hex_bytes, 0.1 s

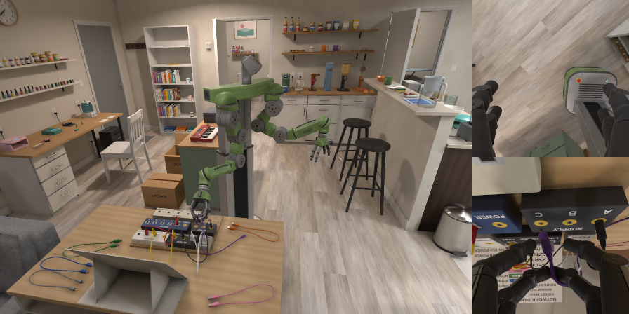R -238 892 1137, -16 61 -78, 98 0 -20, 33, tips 19 -25 147, 18 24 146, -18 5 140, -18 -6 140. L 566 795 1653, 0 100 0, -79 0 -61, 126, tips 18 74 147, 18 -74 147, -18 -74 147, -18 74 147. Base. Camera 1775, -2 43 90, 100 4 0

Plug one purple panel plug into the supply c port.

8067FF811800800800BD3800800800800800800800800800800800800800800800800800800000800800800800800800800800800800800800800800800
